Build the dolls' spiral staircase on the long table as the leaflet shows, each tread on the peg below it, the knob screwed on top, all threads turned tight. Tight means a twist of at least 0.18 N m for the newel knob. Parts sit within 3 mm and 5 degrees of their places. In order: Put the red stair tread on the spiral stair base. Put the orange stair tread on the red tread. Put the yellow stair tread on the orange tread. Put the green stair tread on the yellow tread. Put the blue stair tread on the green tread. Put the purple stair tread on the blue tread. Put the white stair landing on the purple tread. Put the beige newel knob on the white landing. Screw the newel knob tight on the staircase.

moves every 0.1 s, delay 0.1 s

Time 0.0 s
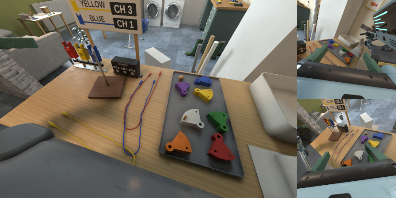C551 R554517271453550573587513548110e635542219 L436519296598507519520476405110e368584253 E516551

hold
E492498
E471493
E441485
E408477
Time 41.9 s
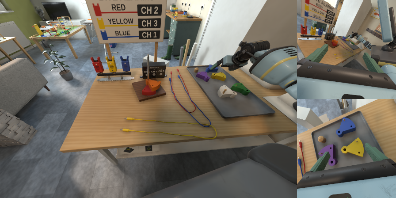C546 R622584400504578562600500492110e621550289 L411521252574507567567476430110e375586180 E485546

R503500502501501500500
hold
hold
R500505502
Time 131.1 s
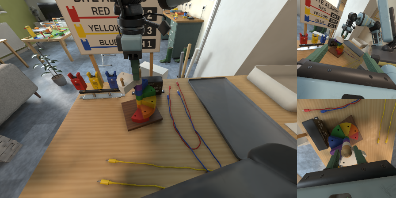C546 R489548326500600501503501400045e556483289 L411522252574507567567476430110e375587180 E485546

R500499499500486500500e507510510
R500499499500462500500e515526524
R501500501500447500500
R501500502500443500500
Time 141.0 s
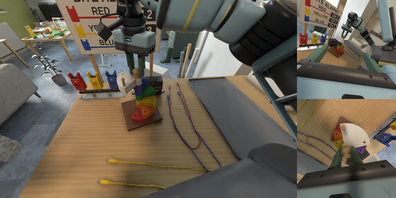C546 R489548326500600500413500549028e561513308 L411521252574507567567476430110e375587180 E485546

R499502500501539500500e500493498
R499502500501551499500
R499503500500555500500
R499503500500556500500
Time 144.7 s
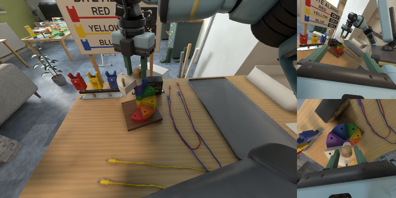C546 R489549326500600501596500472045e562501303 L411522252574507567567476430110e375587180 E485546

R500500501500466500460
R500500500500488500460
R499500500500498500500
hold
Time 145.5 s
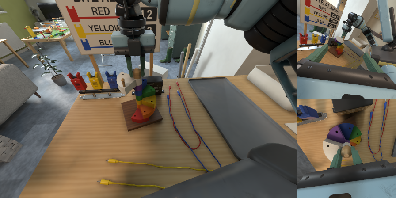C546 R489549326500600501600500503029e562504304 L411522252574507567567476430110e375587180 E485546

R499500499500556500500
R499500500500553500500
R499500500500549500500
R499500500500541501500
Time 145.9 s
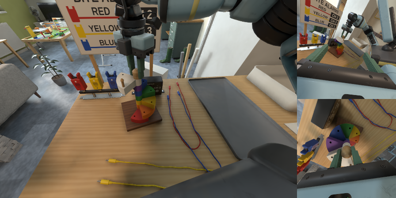C546 R489549326501600501574500432029e562500302 L411522252574507567567476430110e375587180 E485546

R499500501501532501500e499490494
R499501501500523500500
R499501501500517500500
R499500501500513500500
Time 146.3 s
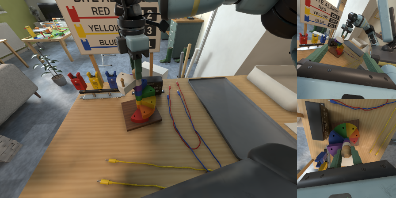C546 R489549326500600501539501408028e562496300 L411521252574507567567476429110e375587180 E485546

R499500501500509500500
R499500501500506500500
R500500501500505500500
hold
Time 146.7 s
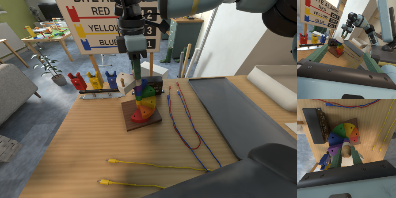C546 R489549326500600500528500404028e561495300 L411521252574507567567476430110e375587180 E485546

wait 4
R500501501501501500517
hold
hold
R500501501500500500500
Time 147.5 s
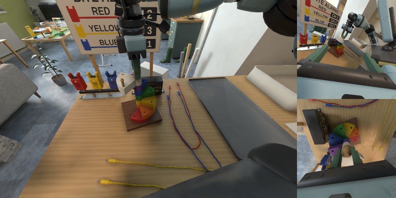C546 R489549326500600501526501403028e561495300 L411521252574507567567476430110e375587180 E485546

hold
hold
hold
hold
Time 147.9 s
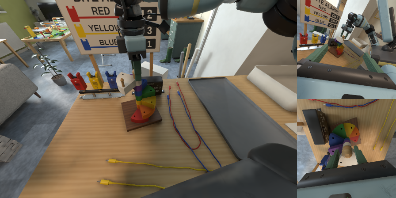C546 R489549326500600501526501403045e561495299 L411521252574507567567476430110e375587180 E485546

hold
hold
R500492500500500500505
R500484500500500500516
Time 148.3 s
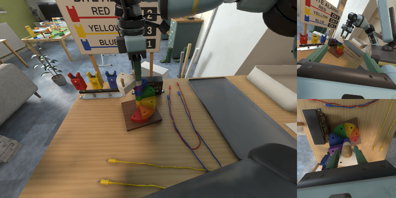C546 R489549326500600501526501403045e561495299 L411521252574507567567476430110e375587180 E485546

R500474500500499500500
R503467500500497499509
R508468499501491497500
R514475498502484495506
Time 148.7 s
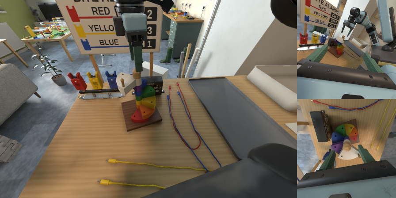C546 R490536326501600501530501404070e560492297 L411521252574507567567476430110e375587180 E485546

R519484498503478494500
R523489499504474493507
R524492500506473492500
R524492500507472493506
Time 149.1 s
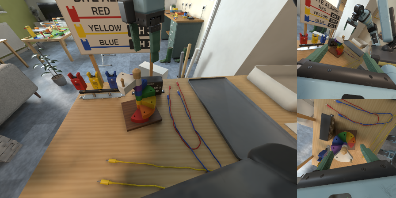C546 R498530325509599508560501420083e564489295 L411521252574507567567476430110e375587180 E485546

R524491500507472494500
R524491500507473494506
R522491500508472495500e528504499
R521492500508472496507e530508500
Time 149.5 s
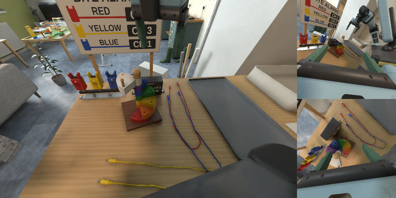C546 R508526325512596524588501452095e574488293 L411521252574507567567476429110e375587180 E485546

R522492500509473497500e533509498
R521491500509473498505e533514500
R520491500509474499500e534517500
R517493500508476500503
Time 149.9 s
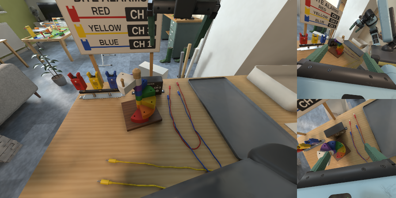C546 R518522325502592540600501493107e588492293 L411521252574507567567476429110e375587180 E485546

R513494500506482500500e523514499
R508496499504488500500e514515503
R504499500501494500500
R501500501500498500500
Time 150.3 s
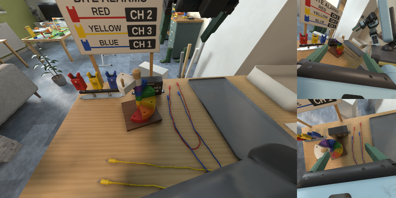C546 R522520325491588547599501517110e599499293 L411522252574507567567476430110e375587180 E485546

hold
hold
hold
hold
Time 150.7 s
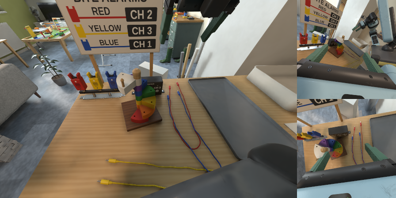C546 R523520325491588547598501518110e599500293 L411522252574507567567476430110e375587180 E485546

hold
hold
hold
hold
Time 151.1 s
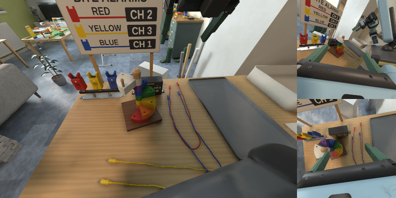C546 R523520325491588547598501518110e599500293 L411522252574507567567476430110e375587180 E485546

done
